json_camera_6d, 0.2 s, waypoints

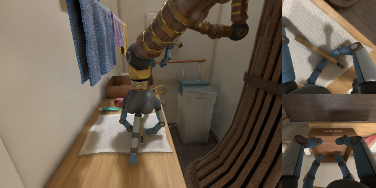R 108 -209 943, -28 89 36, -69 8 -72, 62, tips 0 -41 179, 41 0 179, 0 41 179, -41 0 179. L 5 146 534, 3 93 37, 98 3 -18, 25, tips 0 23 163, 145 0 158, 0 -22 163, -143 0 160. Base. Camera 1202, -3 -93 -36
{"right": {"position": [0.108, -0.209, 0.943], "rotation": [0.667, 0.447, -0.596, -0.692, 0.075, -0.718], "gripper": 0.062, "thumb": [0.000, -0.041, 0.179], "index": [0.041, 0.000, 0.179], "middle": [0.000, 0.041, 0.179], "ring": [-0.041, 0.000, 0.179]}, "left": {"position": [0.005, 0.146, 0.534], "rotation": [0.175, -0.366, 0.914, 0.984, 0.034, -0.175], "gripper": 0.025, "thumb": [0.000, 0.023, 0.163], "index": [0.145, 0.000, 0.158], "middle": [0.000, -0.022, 0.163], "ring": [-0.143, 0.000, 0.160]}, "base": [0.000, 0.000, 0.000]}

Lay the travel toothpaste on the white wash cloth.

{"right": {"position": [0.108, -0.209, 0.943], "rotation": [0.675, 0.444, -0.589, -0.684, 0.077, -0.725], "gripper": 0.062, "thumb": [0.000, -0.041, 0.179], "index": [0.040, 0.000, 0.179], "middle": [0.000, 0.041, 0.179], "ring": [-0.040, 0.000, 0.179]}, "left": {"position": [0.004, 0.146, 0.534], "rotation": [0.170, -0.368, 0.914, 0.985, 0.036, -0.169], "gripper": 0.029, "thumb": [0.000, 0.024, 0.163], "index": [0.146, 0.000, 0.157], "middle": [0.000, -0.025, 0.163], "ring": [-0.146, 0.000, 0.158]}, "base": [0.000, 0.000, 0.000]}
